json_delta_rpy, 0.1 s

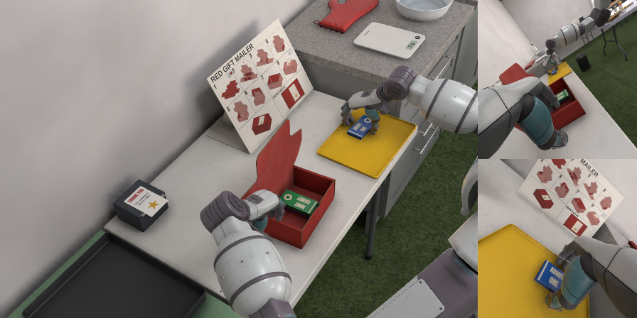R 627 -460 25, 0 -8 -100, 100 -3 0, 71, tips 21 13 153, 30 106 154, 6 103 154. L 596 158 146, 1 -17 -98, -6 98 -17, 59, tips 21 -18 153, 30 -98 154, 6 -98 155. Base. Camera 22 942 1338, 46 -56 -69, -81 -58 -8

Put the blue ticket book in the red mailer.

{"right": {"position": {"x": 0.3, "y": 0.2, "z": -2.4}, "rotation": {"roll": 0.1, "pitch": 0.0, "yaw": -0.2}, "grip": 0.58}}
